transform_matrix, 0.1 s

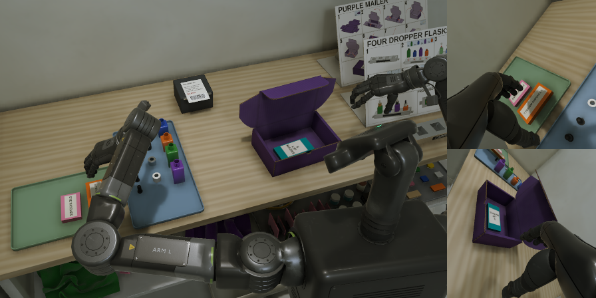R 567 -238 973, 21 13 -97, 23 96 17, 92, tips 15 -8 124, 21 97 127, 4 101 125, -12 101 121, -28 101 104. L 451 549 934, 1 3 -100, -23 -97 -3, 83, tips 15 3 125, 21 -96 126, 4 -95 125, -13 -96 121, -28 -97 106. Base. Camera -340 371 1838, 67 -11 -73, -15 -99 2
right matrix: -0.951 0.226 0.212 0.567 0.256 0.958 0.127 -0.238 -0.175 0.175 -0.969 0.973; gripper: 0.092; thumb: 0.015 -0.008 0.124; index: 0.021 0.097 0.127; middle: 0.004 0.101 0.125; ring: -0.012 0.101 0.121; little: -0.028 0.101 0.104
left matrix: 0.972 -0.235 0.007 0.451 -0.235 -0.972 0.026 0.549 0.001 -0.027 -1.000 0.934; gripper: 0.083; thumb: 0.015 0.003 0.125; index: 0.021 -0.096 0.126; middle: 0.004 -0.095 0.125; ring: -0.013 -0.096 0.121; little: -0.028 -0.097 0.106
base: 0.000 0.000 0.000

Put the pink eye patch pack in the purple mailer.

right matrix: -0.951 0.226 0.212 0.567 0.256 0.958 0.127 -0.238 -0.174 0.175 -0.969 0.973; index: 0.021 0.102 0.125
left matrix: 0.995 -0.102 0.002 0.445 -0.102 -0.994 0.036 0.607 -0.002 -0.036 -0.999 0.937; middle: 0.004 -0.096 0.125; ring: -0.012 -0.095 0.122; little: -0.027 -0.096 0.107
